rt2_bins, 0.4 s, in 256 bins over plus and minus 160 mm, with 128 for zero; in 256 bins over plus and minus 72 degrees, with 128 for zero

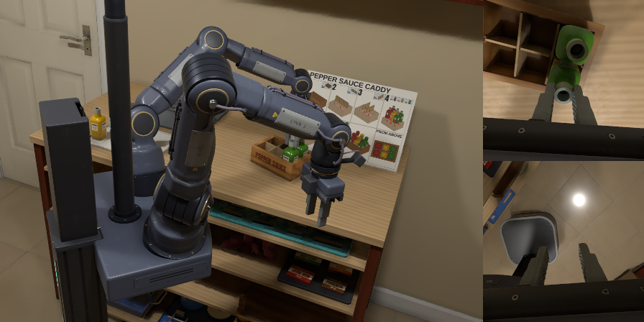R 350 -331 241, 0 0 -100, 0 -100 0, 40. L 600 187 130, 0 1 -100, 53 -85 -1, 22. Base. Camera -283 -1138 962, 40 77 -50, 90 -42 7

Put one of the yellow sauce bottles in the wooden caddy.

0 128 128 128 128 128 128 162 128 128 128 128 128 128 162 128 128 128
